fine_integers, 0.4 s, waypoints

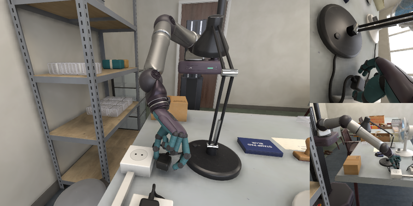R 758 -113 39, 41 -20 -89, 36 93 -5, 47, tips 15 15 125, 24 77 125, 6 77 125, -10 40 66, -21 39 59. Camera 1074 -88 307, -93 -17 -31, -18 98 0
75799,-11271,3919,4785,26377,-1821,4693,1478,1539,12461,2375,7732,12543,617,7733,12532,-957,3975,6570,-2133,3908,5950

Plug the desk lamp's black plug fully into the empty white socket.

75814,-11306,3859,4713,26450,-1893,1960,1561,2305,12380,2382,7182,12455,618,7214,12453,-962,4056,6568,-2071,3957,5927
